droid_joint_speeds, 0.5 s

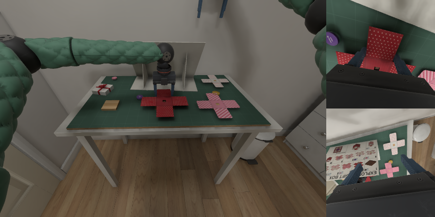R joints 117 26 -95 51 -75 110 -153, 965 -265 381, 0 0 -100, 1 -100 0, 110. L joints 103 28 -98 106 100 -85 77, 717 -15 48, 0 0 -100, 1 -100 0, 77. Torso joints 444. Base. Head -1 39. Camera 149 -2 413, 77 -1 -64, -1 -100 0

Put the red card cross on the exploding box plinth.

[0.00, 0.00, 0.00, 0.00, 0.00, 0.00, 0.00, 0.00, -0.03, 0.00, -0.01, 0.00, -0.03, 0.02, 0.01, 0.19, 0.000, 0.000, 0.000, 0.000, 0.00, 0.00]
